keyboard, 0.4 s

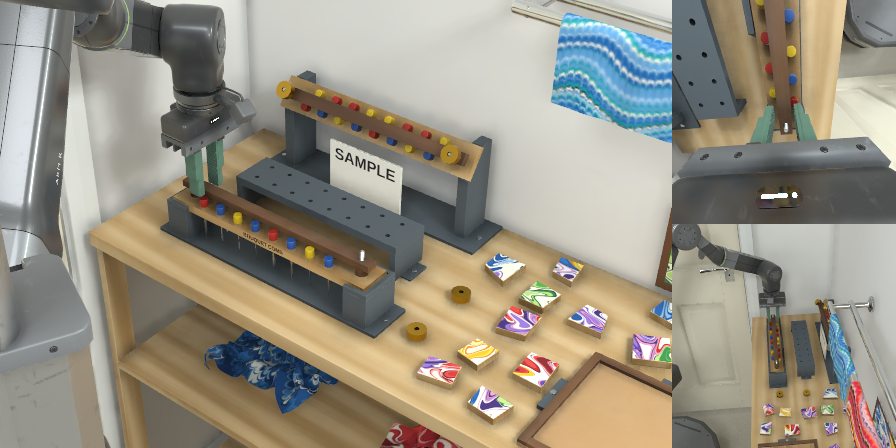R -177 850 1324, 0 100 0, -62 0 -78, 26. Camera 944, 0 57 82, 100 -1 0

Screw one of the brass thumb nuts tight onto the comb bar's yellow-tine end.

> d41 r45 s31 q19 z14
